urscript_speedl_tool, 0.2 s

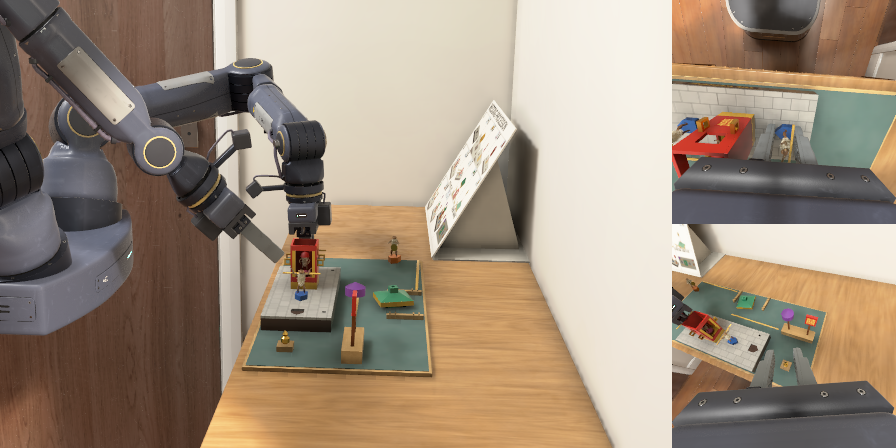R -90 385 1302, 66 71 26, 36 0 -93, 26. L -44 505 1605, 5 100 -1, 8 1 100, 25. Base. Camera 550, 0 26 97, 100 -1 0

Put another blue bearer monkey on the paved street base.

speedl(in_tool([0.000, 0.000, 0.000, 0.00, 0.00, 0.00]), a=5) # right
rq_move(195) # right
speedl(in_tool([0.002, -0.002, -0.002, 0.00, 0.00, 0.00]), a=5) # left
rq_move(162) # left
set_base([0.000, 0.000, 0.00])
